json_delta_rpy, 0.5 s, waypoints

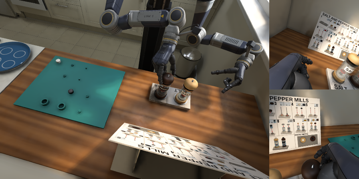R 504 126 1008, 27 38 -88, 81 -58 0, 47, tips 15 4 125, 15 89 126, 6 44 73, -10 41 63, -22 40 57. L 403 391 950, 30 -81 -50, -94 -34 0, 72, tips 15 12 123, 15 -106 124, 6 -44 74, -10 -40 66, -22 -39 59. Base. Camera 928 48 1463, -57 -8 -82, -24 97 7

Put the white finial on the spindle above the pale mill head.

{"right": {"position": {"x": -1.0, "y": -12.6, "z": 16.0}, "thumb": {"thumb_x": -0.1, "thumb_y": 0.1, "thumb_z": 0.0}, "index": {"index_x": 0.0, "index_y": 0.5, "index_z": 0.0}, "middle": {"middle_x": 0.0, "middle_y": -0.1, "middle_z": 0.9}, "ring": {"ring_x": 0.0, "ring_y": -0.5, "ring_z": 3.0}, "little": {"little_x": 0.1, "little_y": -0.3, "little_z": 2.8}}, "left": {"position": {"x": 0.1, "y": -0.5, "z": -0.2}, "rotation": {"roll": 0.3, "pitch": 0.3, "yaw": 0.0}, "thumb": {"thumb_x": -0.1, "thumb_y": -0.3, "thumb_z": 0.1}, "index": {"index_x": 0.1, "index_y": -0.1, "index_z": 0.3}, "middle": {"middle_x": -0.2, "middle_y": 0.4, "middle_z": 0.4}, "ring": {"ring_x": 0.0, "ring_y": -0.1, "ring_z": -0.1}, "little": {"little_x": 0.3, "little_y": 0.0, "little_z": 0.6}}, "base": {"forward": 0.0, "left": 0.1, "turn_left": 0.0}}
